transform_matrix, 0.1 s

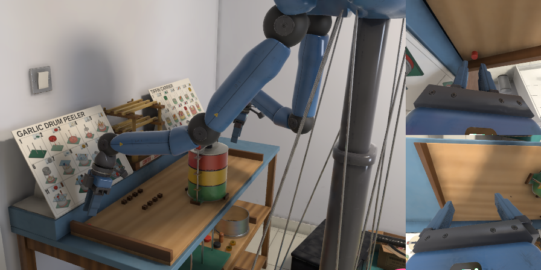R 405 -368 938, 18 4 -98, -20 98 0, 94. L 627 368 860, 17 30 -94, -87 49 0, 27. Base. Camera -168 1253 1480, 40 -87 -30, -91 -42 3
right matrix: -0.963 -0.204 0.176 0.405 -0.200 0.979 0.041 -0.368 -0.180 0.005 -0.984 0.938; gripper: 0.094
left matrix: -0.464 -0.869 0.172 0.627 -0.817 0.495 0.297 0.368 -0.343 -0.003 -0.939 0.860; gripper: 0.027
base: 0.000 0.000 0.000

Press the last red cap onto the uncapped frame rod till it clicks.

right matrix: -0.963 -0.204 0.177 0.405 -0.200 0.979 0.041 -0.368 -0.181 0.004 -0.983 0.934
left matrix: -0.463 -0.870 0.169 0.627 -0.818 0.493 0.297 0.368 -0.342 -0.001 -0.940 0.856
